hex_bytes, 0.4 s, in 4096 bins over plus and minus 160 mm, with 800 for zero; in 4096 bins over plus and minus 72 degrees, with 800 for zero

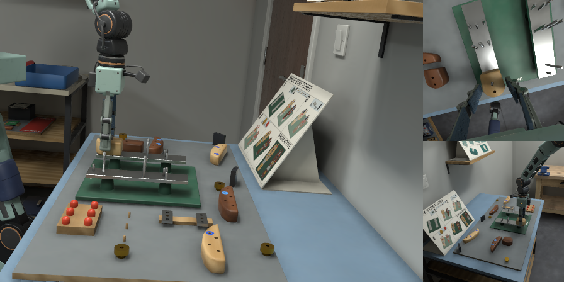R -228 330 1200, 0 100 0, 8 0 -100, 65. Base. Camera 1229, 3 25 97, 99 -10 0

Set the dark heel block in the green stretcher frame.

8656675A680180481E869800800800
